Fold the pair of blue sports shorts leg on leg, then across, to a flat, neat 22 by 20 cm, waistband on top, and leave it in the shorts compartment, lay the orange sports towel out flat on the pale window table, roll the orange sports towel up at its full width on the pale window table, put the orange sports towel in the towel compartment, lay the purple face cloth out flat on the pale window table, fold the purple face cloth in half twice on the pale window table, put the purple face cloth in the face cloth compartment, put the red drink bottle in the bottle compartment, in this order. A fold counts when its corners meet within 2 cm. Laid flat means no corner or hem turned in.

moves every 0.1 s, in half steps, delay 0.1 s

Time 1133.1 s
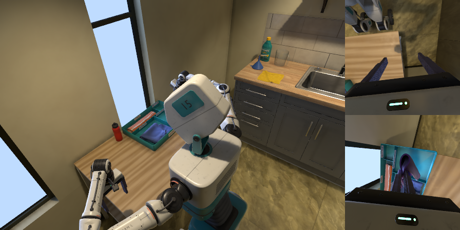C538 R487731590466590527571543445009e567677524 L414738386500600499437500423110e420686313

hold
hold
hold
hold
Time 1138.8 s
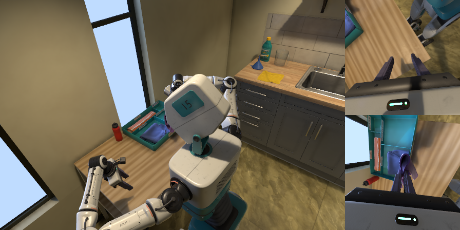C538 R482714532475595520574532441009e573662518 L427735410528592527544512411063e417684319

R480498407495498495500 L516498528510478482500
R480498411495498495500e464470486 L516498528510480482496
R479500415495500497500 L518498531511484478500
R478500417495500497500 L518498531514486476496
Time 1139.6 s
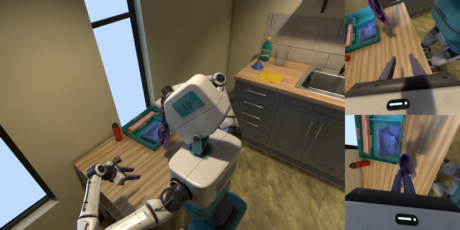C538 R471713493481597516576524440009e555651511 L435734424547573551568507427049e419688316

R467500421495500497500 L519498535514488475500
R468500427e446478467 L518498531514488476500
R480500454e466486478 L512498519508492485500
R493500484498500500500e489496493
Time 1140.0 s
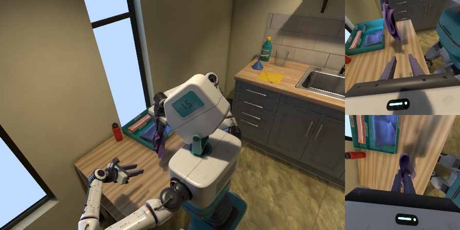C538 R464713477483598514577522440009e542646504 L439733431554558561575500434045e418690316

Re500502502
hold
hold
hold
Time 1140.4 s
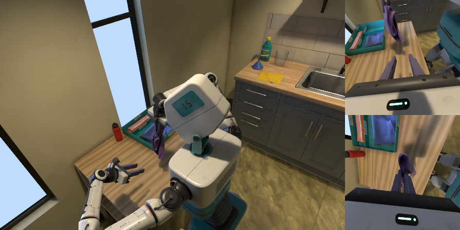C538 R464713476483598513577521439009e541645504 L439733431554558561575500434045e418690316

R501500502499498498500
hold
R500500500
hold
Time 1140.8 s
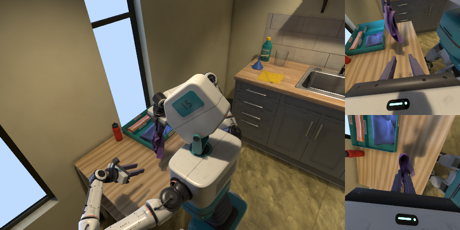C538 R464713476484598512577520440009e541646504 L439733431554558561575500434045e418690316

hold
hold
hold
hold
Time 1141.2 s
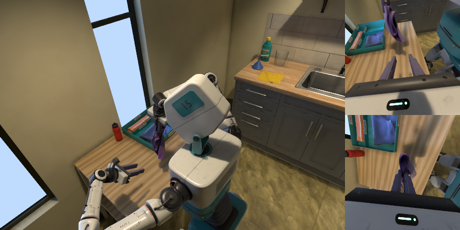C538 R464713476484598512577520440009e541646504 L439733431554558561575500434045e418690316

hold
hold
hold
hold
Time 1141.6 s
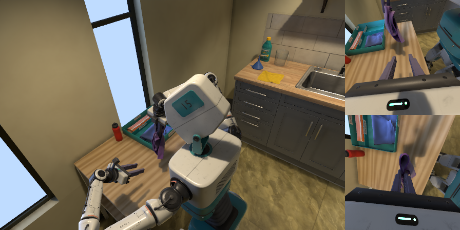C538 R464713476484598512577520440009e541646504 L439733431554558561575500434045e418690316

hold
hold
hold
hold
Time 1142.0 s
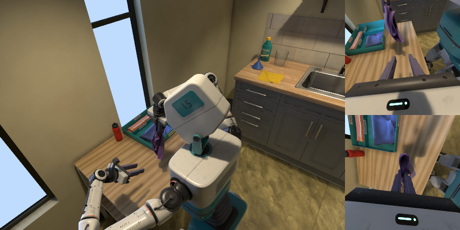C538 R464713476484598512577520440009e541646504 L439733431554558561575500434045e418690316

L501502502502502499497
L512508519506508493500
L522512538511514488500
L527516545513518487500
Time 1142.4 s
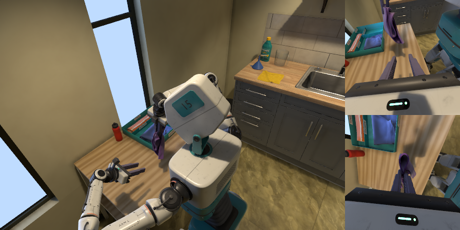C538 R464713476484598513577520440009e541646504 L441734434559554561572499431042e417690319

L527516543513516487496
L530514540510514484500e475530554
Re500500500 L532514538505512481500e480540553
L535514537497506477500e484538550
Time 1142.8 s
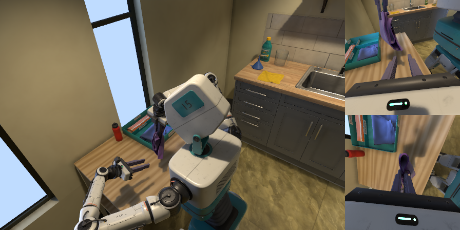C538 R464713476484598512577520440009e541646504 L448738444572541556563497422038e411694331

L535512537489504475496e488540551
L535512535488502473500e493544550
L534512530487502475500e496540544
L522508520493500484500e498524526
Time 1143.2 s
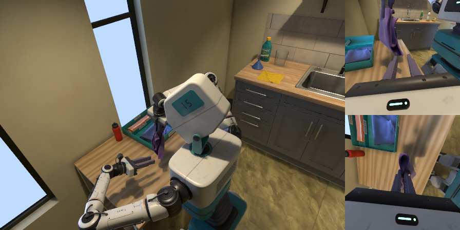C538 R464713476484598512577520440009e541645504 L456741452581530551557479421034e408703343

Le499506504
L500498500500500500500
L499500498
hold
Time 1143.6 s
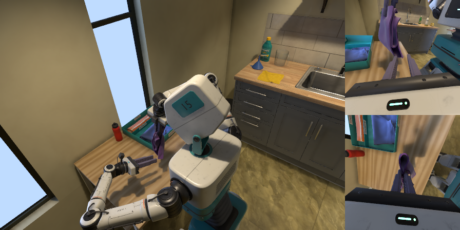C538 R464713476484598512577520440009e541646504 L457741453582527550556475421034e407706346

hold
hold
hold
hold
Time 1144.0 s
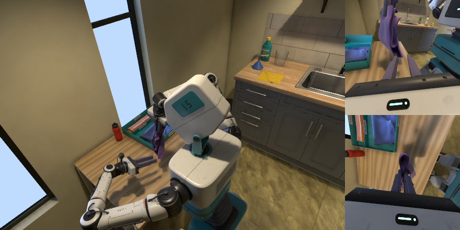C538 R464713476484598512577520440009e541646504 L457741453582527550556475421034e407706346

hold
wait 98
L511504507e501510502
L524506514e503520507
L527506517e504526511
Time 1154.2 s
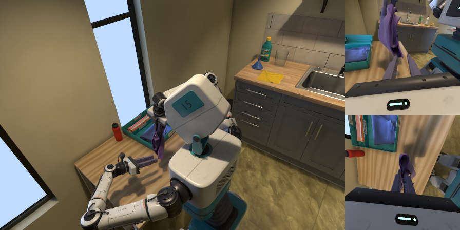C538 R464713476484598512577520440009e541646504 L459742454582527550556475421034e407707347

L525506518e504528511
L527508517e504526511
L525506514e504522509
L514504509e503514505
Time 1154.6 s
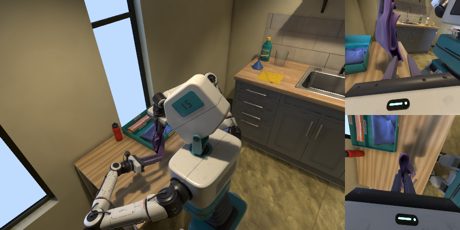C538 R464713476484598512577520440009e541646504 L465743458582527550556475421034e408713350

hold
hold
L500498500500500500482
hold
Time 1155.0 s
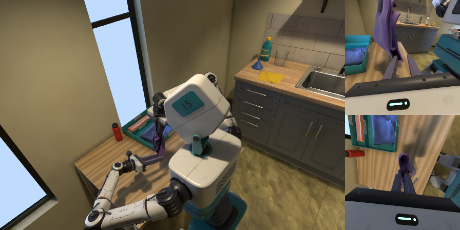C538 R464713476484598512577520440009e541646504 L466744459582527550556475421034e409715350

L500500500
hold
hold
hold
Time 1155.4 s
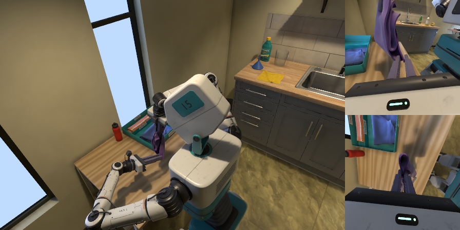C538 R464713476484598512577520440009e541646504 L466744459582527550556475421016e409715351

hold
hold
L500500500500500500484
hold
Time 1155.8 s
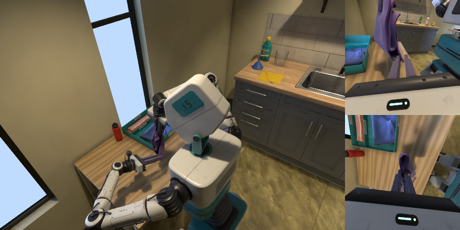C538 R464713476484598512577520440009e541646504 L466744459582527550556475421016e409715351

hold
hold
hold
hold
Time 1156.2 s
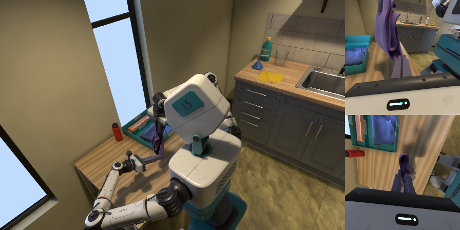C538 R464713476484598512577520440009e541646504 L466744459582527550556475421003e409715351

hold
hold
hold
hold
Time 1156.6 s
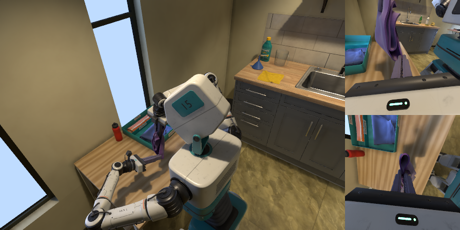C538 R464713476484598512577520440009e541646504 L466744459582527550556475421003e409715351

hold
hold
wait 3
L484482488506498512500e502494476
L469464476509496525500e501480459
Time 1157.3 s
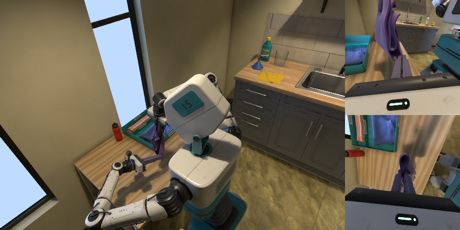C538 R464713476484598512577520440009e541646504 L466744459582527550556475421003e409715351

L464456471510496529500e500464455
L465454473510496527500e501460459
L466450478507496524500e501456461
L466446480501494521500
